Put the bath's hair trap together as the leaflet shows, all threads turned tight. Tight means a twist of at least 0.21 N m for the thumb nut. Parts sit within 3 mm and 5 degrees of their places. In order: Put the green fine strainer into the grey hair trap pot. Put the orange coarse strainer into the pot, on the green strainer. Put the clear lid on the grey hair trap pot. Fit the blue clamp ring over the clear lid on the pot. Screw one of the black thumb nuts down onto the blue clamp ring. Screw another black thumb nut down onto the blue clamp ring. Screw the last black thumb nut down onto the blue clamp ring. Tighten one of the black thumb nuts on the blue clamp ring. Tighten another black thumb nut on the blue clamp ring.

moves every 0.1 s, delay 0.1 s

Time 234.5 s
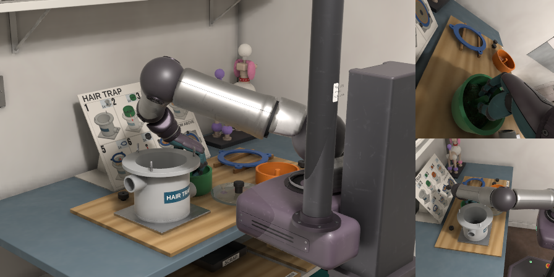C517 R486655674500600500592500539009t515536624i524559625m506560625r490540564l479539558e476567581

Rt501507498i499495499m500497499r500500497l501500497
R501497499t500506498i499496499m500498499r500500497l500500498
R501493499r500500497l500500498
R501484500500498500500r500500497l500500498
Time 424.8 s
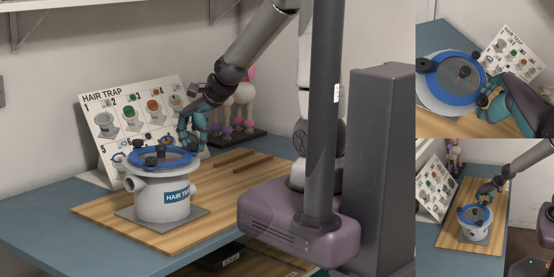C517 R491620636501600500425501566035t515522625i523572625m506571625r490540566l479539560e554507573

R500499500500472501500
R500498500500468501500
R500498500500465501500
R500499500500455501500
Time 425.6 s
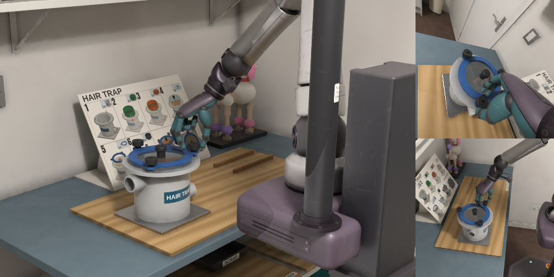C517 R490620636501600501404501474035t515522625i523572625m506572625r490540566l479539560e558512594

R503500499499426500500
R502500499499425499500
R502500500499426499500
R502500499500425499500
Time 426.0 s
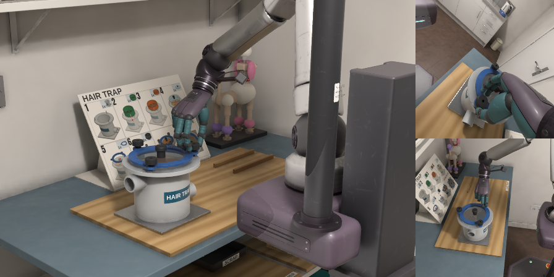C517 R490620636500600501453500411035t515522625i523572625m506572625r490540566l479539560e554521612

R502500499500426499500
R502500499500426499500
R501500500500428499500
R500500500500446499500
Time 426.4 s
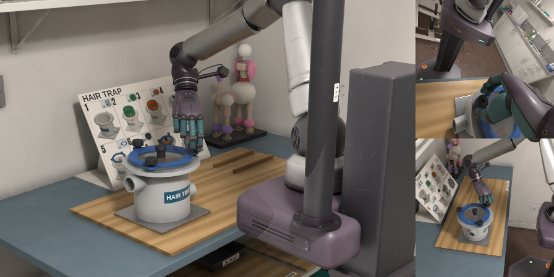C517 R491620636499600500532500405035t515522625i523572625m506572625r490540566l479539560e545528620

R500499499501468499500
hold
R501499499501496499500
hold
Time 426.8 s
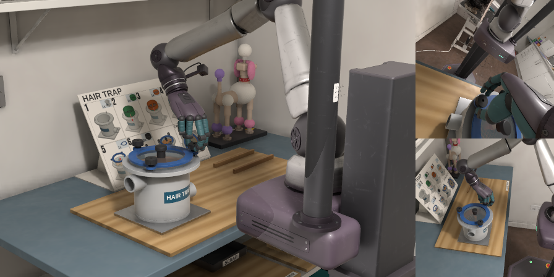C517 R491620636500600501557501418035t515522625i523572625m506572625r490540566l479539560e542529621

hold
hold
Rt500506500i500496500m500495500
hold
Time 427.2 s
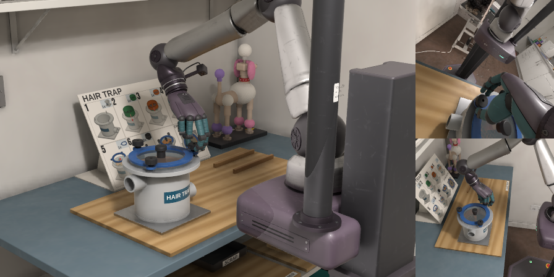C517 R491620636500600501557500418033t515523625i523571625m506571625r490540566l479539560e541529621

Rt500506500i500496500m500495500
Rt500500499i500496500m500496500
Ri500496500
Rt500505499i500501500m500499500
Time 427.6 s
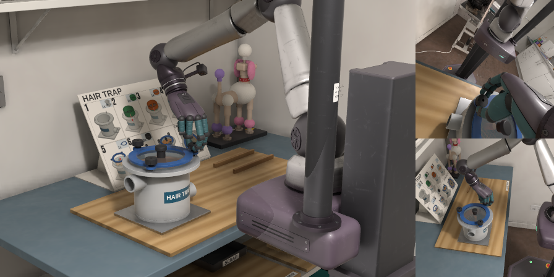C517 R491620636501600501557500418025t515525624i524565625m506564625r490540566l479539560e541529621

Rt501510499i500500499m500498499r500500498l500501498
Rr500500497l501500497
R501500499500503500500t501509498i500499500r500500497l501500497
R502500499499511500500t501509498i500498500m500497499r500500497l501500497
R502500500499525501500t501511497m500497498r500500497
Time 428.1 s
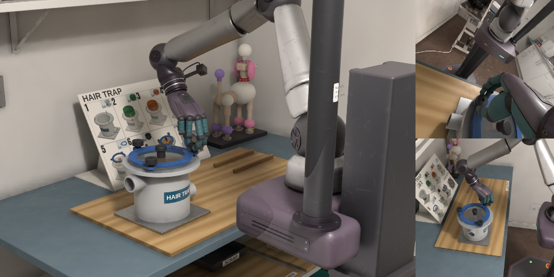C517 R490620636500600501556500417023t515527625i524566625m506564625r490540563l479539557e542529621

R502500500499544501500t501512497i499497499m500496498r500500497l500500498
R501500499500559500500t502514496i499497499r500500497l500500498
R501500499500569500500t503514496i499496499m500495498l500501498
R501499499500573500500r500501497l500501498e528476474
